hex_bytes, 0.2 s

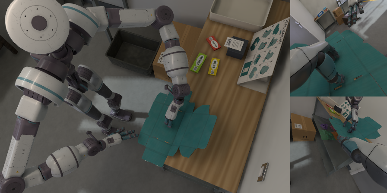R -372 1753 347, 8 100 4, 93 -9 35, 35, tips 72 128 91, 38 177 120, 6 190 126. L -21 1733 497, 1 100 -1, 40 0 91, 75, tips 21 -11 153, 30 -106 154, 6 -106 154. Base. Camera 2535, -11 93 35, 99 11 0

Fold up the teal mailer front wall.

9D886A94270E7E6885B3F8008008008008008008008008008008008008008008005FD800800800800800800800800800800800800
